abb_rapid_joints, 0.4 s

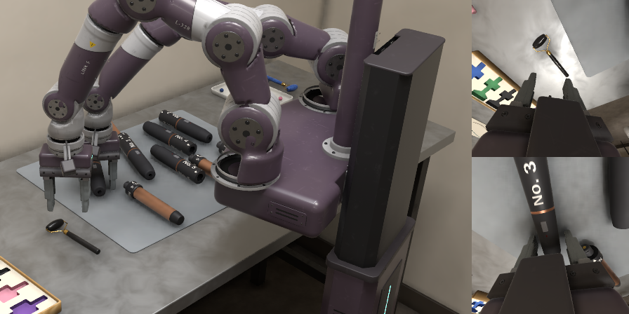R joints -37 69 -3 74 0 40 82, 470 114 866, 0 -1 -100, -71 -71 1, 56. L joints 22 16 39 99 0 27 -79, 381 317 954, -1 0 -100, -84 -54 0, 56. Torso joints 764. Base. Camera -497 1322 1814, 40 -78 -49, -87 -49 7
T_ROB_R: MoveAbsJ [-36.6,69.4,-3.3,73.9,-0.4,40.2,82.0], vmax, fine, tool0;
T_ROB_R: g_MoveTo 55.8;
T_ROB_L: MoveAbsJ [21.7,15.5,38.9,98.9,-0.3,26.8,-78.9], vmax, fine, tool0;
T_ROB_L: g_MoveTo 55.7;
Set_torso [764.4];
Set_base [0.0,0.0,0.0];

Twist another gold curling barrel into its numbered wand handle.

T_ROB_R: MoveAbsJ [-36.5,67.5,-3.4,74.9,-0.3,41.1,81.8], vmax, fine, tool0;
T_ROB_L: MoveAbsJ [20.2,14.5,39.6,100.3,-0.3,25.8,-81.5], vmax, fine, tool0;
Set_base [0.1,-0.2,0.0];
